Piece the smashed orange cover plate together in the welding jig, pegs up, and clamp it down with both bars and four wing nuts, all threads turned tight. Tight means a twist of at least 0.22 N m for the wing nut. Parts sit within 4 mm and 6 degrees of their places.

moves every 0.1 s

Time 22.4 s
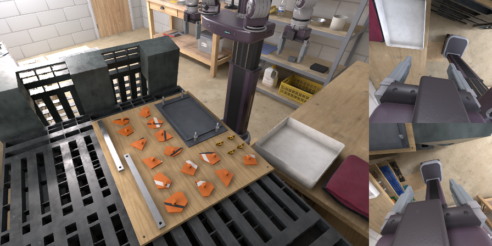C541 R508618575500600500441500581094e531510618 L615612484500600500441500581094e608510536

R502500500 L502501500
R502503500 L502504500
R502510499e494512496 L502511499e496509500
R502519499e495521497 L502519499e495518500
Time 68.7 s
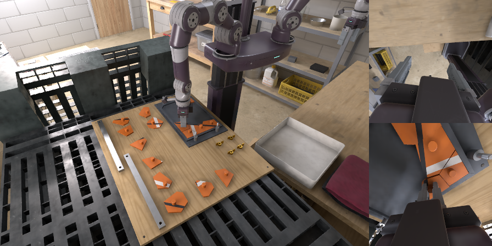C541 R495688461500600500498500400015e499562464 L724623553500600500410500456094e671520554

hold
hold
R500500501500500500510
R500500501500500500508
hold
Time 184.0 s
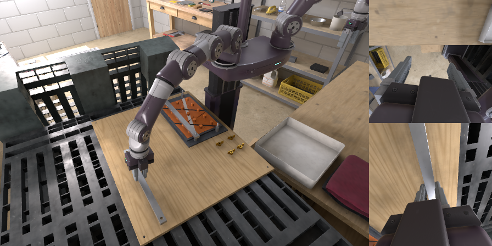C541 R451683381487599494414485451025e497590432 L718623545500600500413500451094e667521544

R512467517
R513479519
R511490515
R507496510
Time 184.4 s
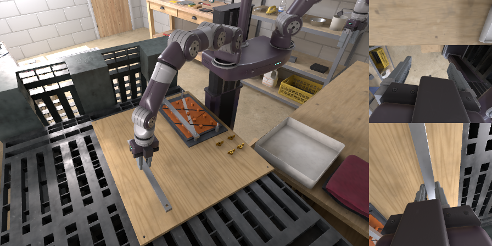C541 R456675387487599494414486451025e498574434 L718623545500600500413500451094e667521544

R504498505
R502499504
hold
R501498503499500500500
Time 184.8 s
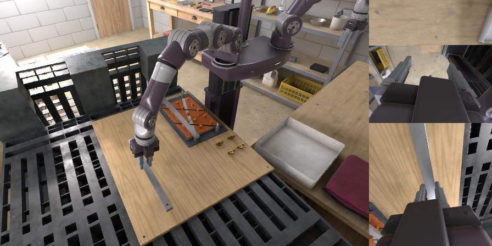C541 R456675387487599494414486451025e499573434 L718623545500600500413500451094e667521544

hold
hold
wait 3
R502498502
hold
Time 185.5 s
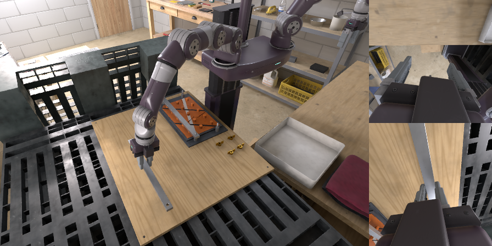C541 R456675387487599494414486451025e499573434 L718623545500600500413500451094e667521544

hold
hold
B499503500
B496511500
B491524500
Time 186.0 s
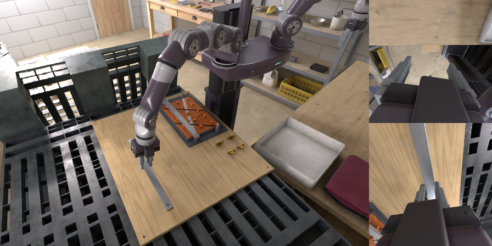C541 R457676388487599494414486451025e500573435 L719623546501600500413501451094e668521546

B486536500
B483546500
B480554500
B478559501
